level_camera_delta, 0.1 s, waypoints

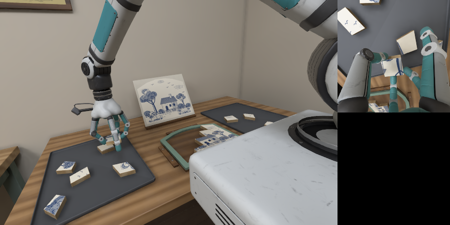R -234 267 522, 0 100 0, 67 0 74, 51, tips 0 -34 146, 91 -30 145, 19 26 146, -21 27 146, -90 -30 145. Base. Camera 341, -3 34 94, 100 9 0

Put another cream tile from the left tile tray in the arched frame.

R527500499500482498486t500505499i500500500m498497499r503494498l500500500 B500500500
